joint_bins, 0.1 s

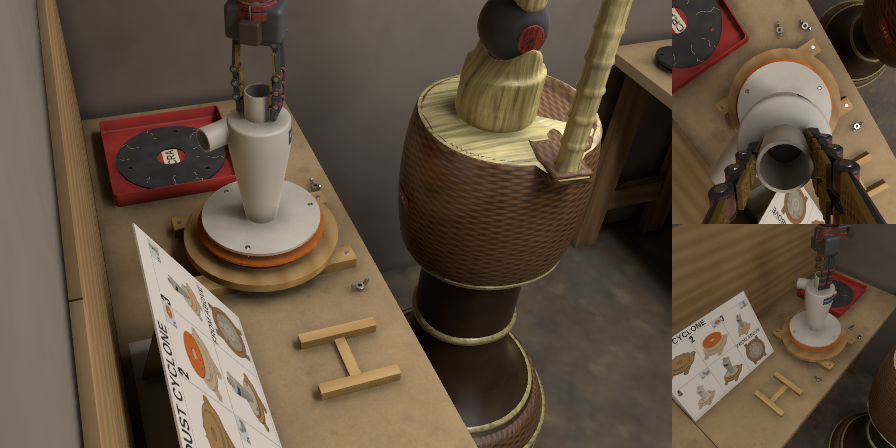R joints -7 -1 25 103 0 53 -59, 512 56 334, 0 0 -100, -91 42 0, 47. Torso joints 263. Camera 672 1126 992, -21 -73 -65, -97 24 5

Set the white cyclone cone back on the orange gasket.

128 128 129 128 128 127 128 73 128
